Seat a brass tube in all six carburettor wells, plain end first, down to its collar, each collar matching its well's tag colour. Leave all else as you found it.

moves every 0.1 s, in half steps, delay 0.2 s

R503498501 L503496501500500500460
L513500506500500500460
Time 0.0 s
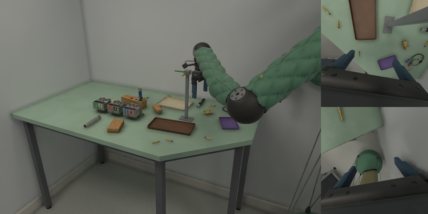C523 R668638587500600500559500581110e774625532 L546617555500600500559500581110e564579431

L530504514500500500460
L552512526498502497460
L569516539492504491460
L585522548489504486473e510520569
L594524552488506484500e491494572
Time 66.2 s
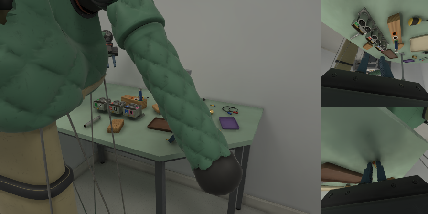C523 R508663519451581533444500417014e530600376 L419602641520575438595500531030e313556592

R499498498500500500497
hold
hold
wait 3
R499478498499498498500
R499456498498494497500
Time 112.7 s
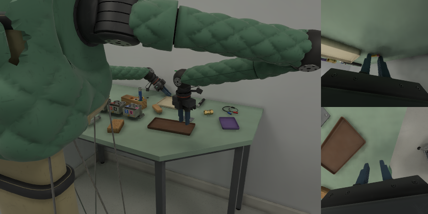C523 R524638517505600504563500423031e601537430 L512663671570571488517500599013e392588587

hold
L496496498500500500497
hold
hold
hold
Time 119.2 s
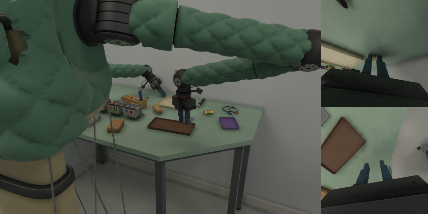C523 R524639517505600504563500423031e601537430 L503663671558581492513500599014e381588590

L499498498500500500495
L498498497500500500496
L498498497
L496498498502500499497
hold
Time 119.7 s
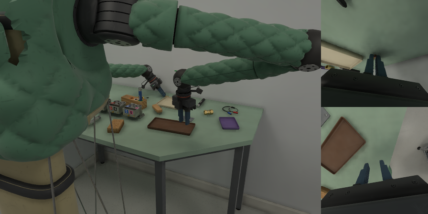C523 R523638517505600504563500423031e601537430 L503663671558581492513500599007e382588590

hold
hold
hold
L496478498
L496456498500504504500
L497426499502516515500
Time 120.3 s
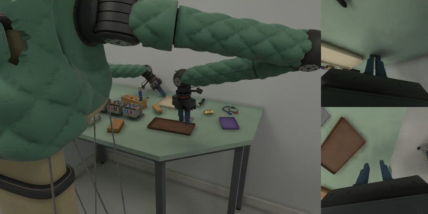C523 R524638517505600504563500423031e601537430 L503663671558581492513500599006e381588590

L497410495505528523500
L491408482509538532500
L485416465512544537500e542424530
L476434439514548541500e523436526
L465456418516548540500e500458519
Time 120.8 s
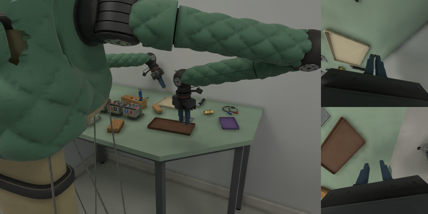C523 R524638517505600504563500423031e601537430 L502645669540590486534500594006e382578596

L457474402519546538500e485478514
L457478395521546534500e482480513
L456482393523546533500e484480512
L458486396523544533500e492480510
L460486395526544531500e492478510
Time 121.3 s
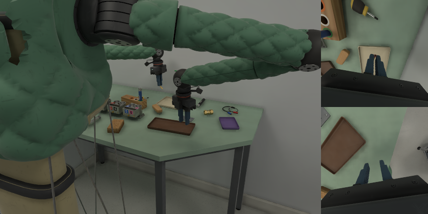C523 R523638517505600504563500423031e601537430 L493636645502600496571502571006e373567603

L460484400527544528500e496478509
L457484397530544526500e494478509
L456484400531542523500e496476509
L448484403532542520500e492474510
L441480407533542519500e488474510
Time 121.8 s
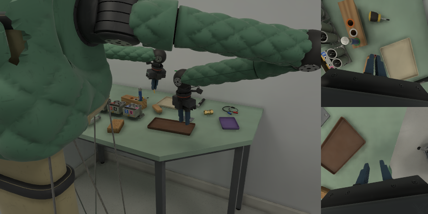C523 R524638517505600504563500423031e601537430 L483633619482595526591507540006e367560606

L436478413536542515500e488472510
L435480416536540513500e488472510
L432480418537540510500e485472510
L434484418539540509500e494472509
L443500432536540505500
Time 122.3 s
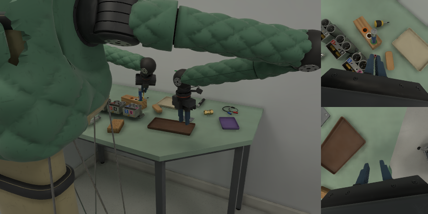C523 R523638517505600504563500423031e601537430 L468628597487579560599511508006e361552609

L458518448533536503500
L473532468523522502500
L484534482513512501500e516514495
L493524493
hold
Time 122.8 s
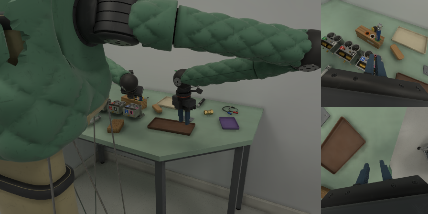C523 R523638517505600504563500423031e601537430 L458632586503561579598515485006e362551609

hold
L496496498
hold
hold
hold
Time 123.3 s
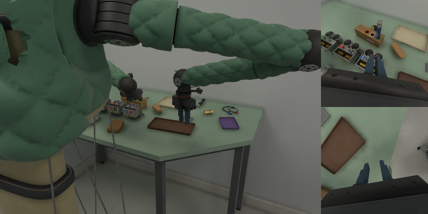C523 R523638517505600504563500423031e601537430 L458634585503561579598515485006e362551609

hold
hold
L499500498
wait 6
L497506499
L500514500
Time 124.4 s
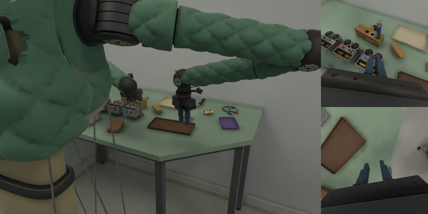C523 R523638517505600504563500423031e601537430 L458634585503561579598515485006e362552609

L499514498
L497510499
L497510499
L497512499
L496510498
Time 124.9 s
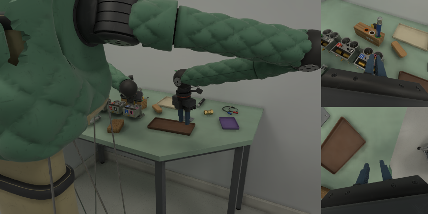C523 R524638517505600504563500423031e601537430 L459638586503561579598515485006e362554608

L496508498e506502498
L497506499e507498500
L499504498
L501502497
L502500499500500496500
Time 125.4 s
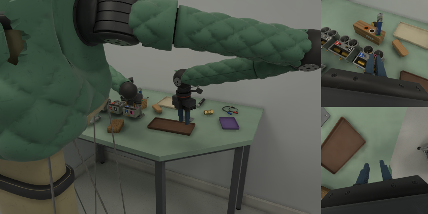C523 R523639517505600504563500423031e601537430 L459640586503561579598515485006e363555608

L498500501497500483500
L491498501496500472500
L490498499497500476500
L492498498
L496500498e503498501
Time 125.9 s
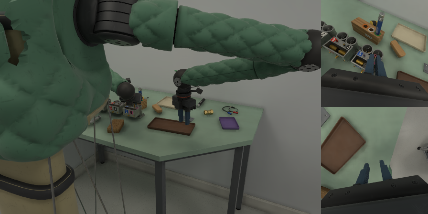C523 R523638517505600504563500423031e601537430 L458641586511562578599501485006e356557608

L499502498e508496502
hold
hold
hold
hold
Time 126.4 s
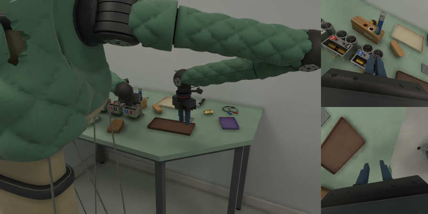C523 R524639517505600504563500423031e601537430 L458641586512562578599500485006e356557608

hold
L497498499
L497500499
L497504499
L497506499
L497510499
L497512499491500501500
L496514498482500502500
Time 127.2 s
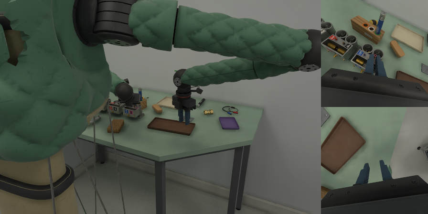C523 R523638517505600504563500423031e601537430 L458642586512562578599500485006e356557608

L497508499472500504500e478490502
L496508498465500505500e474484504
L496502498464500506500e473482505
L496502498462500507500
L496502498461500506500
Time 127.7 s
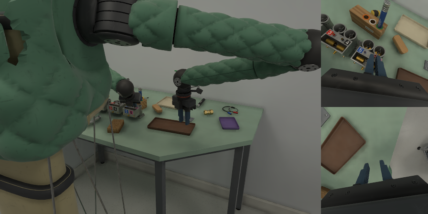C523 R523638517505600504563500423031e601537430 L458645585510577564599500485006e350555608

L496502498463500505500e478486502
L496502498463500505500
L496502498461500506500
L496504498464500506500
L496504498465500505500e494494502
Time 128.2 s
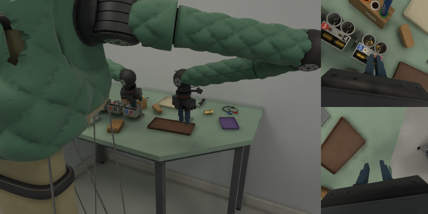C523 R524638517505600504563500423031e601537430 L458646585506592538599500485006e344552609

L498502497467500504500
L499502498474500504514
L497500499485500502500
L497500499
hold
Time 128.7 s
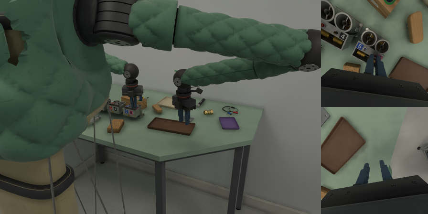C523 R523638517505600504563500423031e601537430 L458647584502600509599500485006e341551609

hold
hold
L496480498500500500520
L493462497500502500500
L488442496504506500500
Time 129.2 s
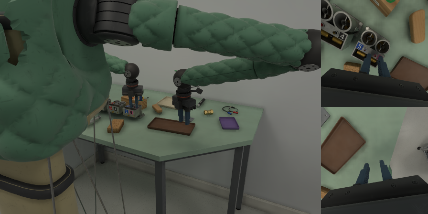C523 R524639517505600504563500423031e601537430 L457646584501600507599500485040e340551609

L479434492506508498500e484462508
L464426485509510499500e472454508
L452426480511512498500e458454505
L443428477511514498500e451458500
L441432478511514498500e451460498
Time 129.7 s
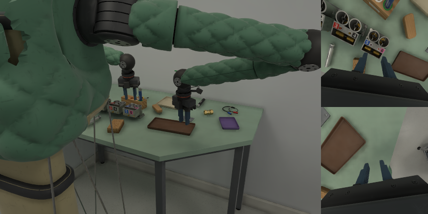C523 R523638517505600504563500423031e601537430 L452632582503599512598500479040e335544610

L444440479511512498500e453464497
L449448480508510497500e456468494
L462458484
L472470489
L482482495
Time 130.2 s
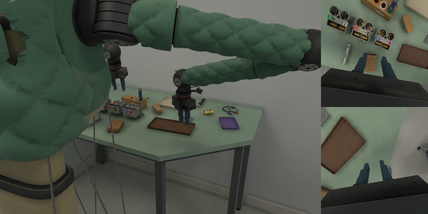C523 R523638517505600504563500423031e601537430 L438616577507598520595499468040e320532609

hold
hold
hold
hold
hold
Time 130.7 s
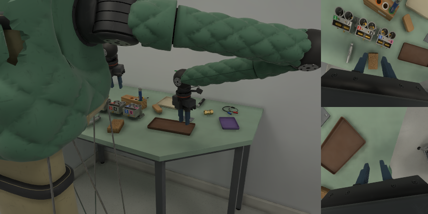C523 R524639517505600504563500423031e601537430 L437614576507598519595500468040e318531608

hold
hold
hold
hold
hold
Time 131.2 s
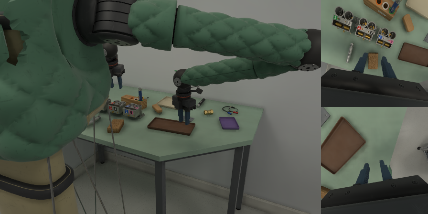C523 R523638517505600504563500423031e601537430 L436614576507598519595500468040e318531608

done
